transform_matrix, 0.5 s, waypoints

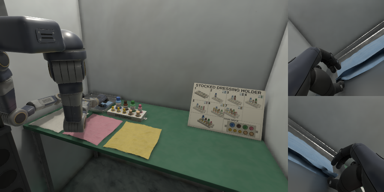R 635 36 33, 62 -1 -78, 78 0 62, 26, tips 15 26 124, 24 67 125, 6 67 125, -10 40 66, -21 39 59. L 629 250 31, 62 -1 -78, -78 0 -62, 26, tips 15 -26 124, 24 -67 125, 6 -67 125, -10 -41 65, -22 -39 59. Base. Camera -319 -621 541, 89 29 -36, 32 -95 3
right matrix: 0.006 0.784 0.620 0.635 1.000 -0.002 -0.008 0.036 -0.005 0.620 -0.784 0.033; gripper: 0.026; thumb: 0.015 0.026 0.124; index: 0.024 0.067 0.125; middle: 0.006 0.067 0.125; ring: -0.010 0.040 0.066; little: -0.021 0.039 0.059
left matrix: -0.008 -0.784 0.620 0.629 -1.000 0.004 -0.007 0.250 0.003 -0.620 -0.784 0.031; gripper: 0.026; thumb: 0.015 -0.026 0.124; index: 0.024 -0.067 0.125; middle: 0.006 -0.067 0.125; ring: -0.010 -0.041 0.065; little: -0.022 -0.039 0.059
base: 0.000 0.000 0.000

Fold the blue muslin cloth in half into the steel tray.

right matrix: 0.006 0.784 0.620 0.598 1.000 -0.002 -0.007 0.035 -0.004 0.621 -0.784 0.071; gripper: 0.027; index: 0.024 0.068 0.125; middle: 0.006 0.068 0.125; ring: -0.010 0.041 0.066
left matrix: -0.009 -0.784 0.620 0.592 -1.000 0.005 -0.008 0.248 0.003 -0.620 -0.784 0.069; ring: -0.010 -0.040 0.066; little: -0.021 -0.039 0.059
